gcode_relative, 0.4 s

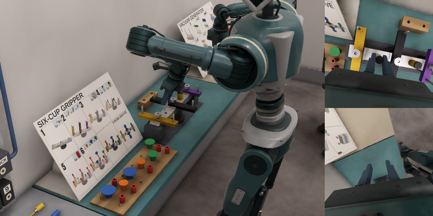R 326 -359 172, 0 -1 -100, -98 17 0, 39. L 384 67 129, 34 0 -94, -1 -100 -1, 19. Base. Camera -351 1486 1027, 40 -76 -50, -88 -47 0

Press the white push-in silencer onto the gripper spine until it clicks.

T2 G91 G1 X-1.2 Y0.6 Z-9.7 A-0.7 B0.3 C0.0 S0.0
